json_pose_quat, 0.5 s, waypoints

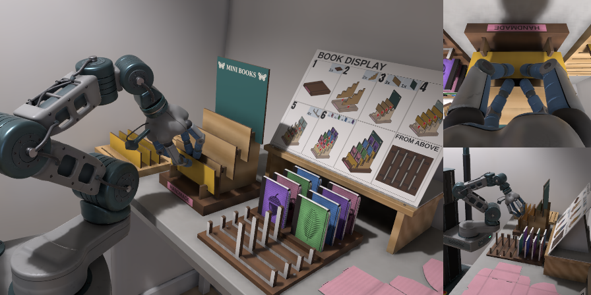R 409 103 119, 57 8 -82, 47 78 41, 22, tips 0 -20 158, 20 0 157, 0 21 157, -21 0 157. Base. Camera 2 -690 492, 50 79 -36, 86 -51 8
{"arm": {"position": [0.409, 0.103, 0.119], "rotation": [0.271, 0.301, 0.904, 0.135], "gripper": 0.022, "thumb": [0.000, -0.020, 0.158], "index": [0.020, 0.000, 0.157], "middle": [0.000, 0.021, 0.157], "ring": [-0.021, 0.000, 0.157]}, "base": [0.000, 0.000, 0.000]}

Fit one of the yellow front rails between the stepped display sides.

{"arm": {"position": [0.406, 0.102, 0.109], "rotation": [0.283, 0.300, 0.900, 0.141], "gripper": 0.024, "thumb": [0.000, -0.021, 0.158], "index": [0.021, 0.000, 0.157], "middle": [0.000, 0.021, 0.158], "ring": [-0.021, 0.000, 0.158]}}
